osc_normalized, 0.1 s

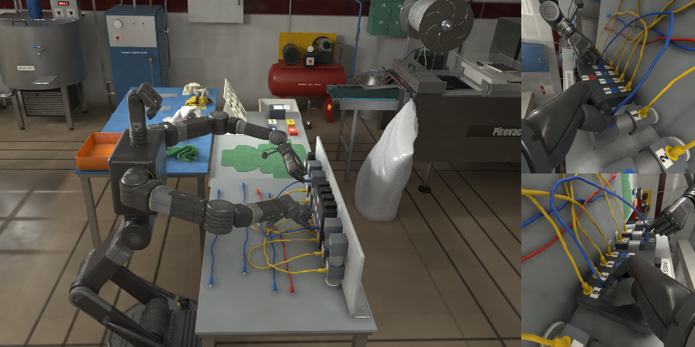R 660 -92 111, 65 -1 -76, -5 100 -6, 0, tips 17 37 125, 17 54 126, 6 44 65, -10 42 58, -22 41 52. L 662 177 176, 65 0 -76, 7 100 6, 0, tips 16 -36 125, 17 -51 125, 6 -44 66, -10 -42 59, -21 -41 53. Base. Camera 360 -1601 1181, 5 88 -48, 100 -5 3

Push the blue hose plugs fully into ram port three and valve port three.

[0.000, 0.000, 0.000, 0.000, 0.000, 0.000, 1.00, 0.000, 0.000, 0.000, 0.000, 0.000, 0.000, 0.000, 0.001, 0.012, 0.000, 0.000, 0.000, 0.004, -0.005, 0.009, 0.000, 0.000, 0.000, 0.000, 0.000, 0.000, 1.00, 0.000, 0.000, 0.000, 0.000, 0.000, 0.000, 0.000, 0.000, 0.012, 0.002, -0.002, 0.007, -0.003, 0.005, 0.008, 0.003, 0.000, 0.000]
